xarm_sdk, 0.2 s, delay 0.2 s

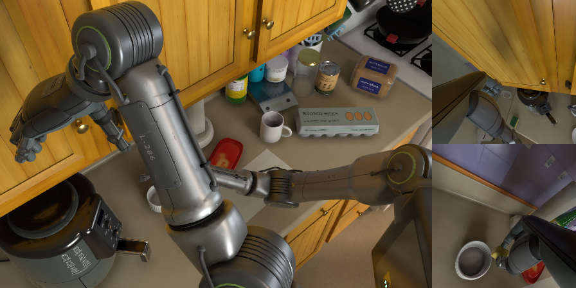R 680 -464 1017, 0 0 -100, 33 -94 0, 9, tips 17 37 148, 19 74 149, 8 52 81, -12 49 73, -25 48 66. L 710 -123 1640, -2 -1 -100, -100 0 2, 114, tips 18 13 147, 25 -124 148, 5 -125 149, -15 -125 145, -33 -123 122. Camera 459 249 2151, 6 -60 -80, -99 -10 0
right.set_servo_cartesian([680.5, -463.8, 1016.5, -179.7, 0.1, 19.2])
right.set_gripper_position(64)
right.move_thumb(17.4, 36.6, 148.3)
right.move_index(18.7, 73.9, 148.9)
right.move_middle(7.7, 52.2, 81.4)
right.move_ring(-11.5, 48.8, 72.5)
right.move_little(-25.3, 47.9, 65.6)
left.set_servo_cartesian([710.4, -122.5, 1640.0, 178.6, -0.5, -89.9])
left.set_gripper_position(850)
left.move_thumb(17.9, 12.6, 147.0)
left.move_index(25.1, -124.1, 148.4)
left.move_middle(4.8, -124.5, 149.1)
left.move_ring(-14.9, -125.1, 144.7)
left.move_little(-33.4, -123.0, 122.4)

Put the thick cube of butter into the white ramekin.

right.set_servo_cartesian([712.7, -426.3, 1011.1, -179.7, 0.0, 19.9])
right.set_gripper_position(0)
right.move_thumb(17.8, 40.5, 147.0)
right.move_index(19.0, 70.3, 148.0)
right.move_middle(7.9, 52.0, 81.6)
right.move_ring(-11.6, 49.0, 72.4)
right.move_little(-24.9, 47.9, 65.4)
left.set_servo_cartesian([710.0, -122.9, 1640.1, 178.6, -0.5, -89.9])
